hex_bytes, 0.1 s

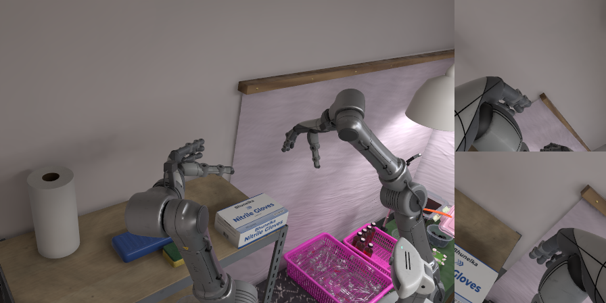R 292 550 1040, 0 100 0, -63 0 78, 104, tips 9 -10 133, 25 112 135, 7 113 135, -11 113 131. L 16 425 760, 82 -3 57, 57 -5 -82, 104, tips 9 10 133, 25 -112 135, 6 -113 135, -11 -113 131. Camera 805, 5 47 88, 99 -11 0

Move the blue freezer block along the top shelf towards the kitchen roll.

80180480180080080000080080080080080080080080080080080080075081A8028077337D4000800800800800800800800800800800800800
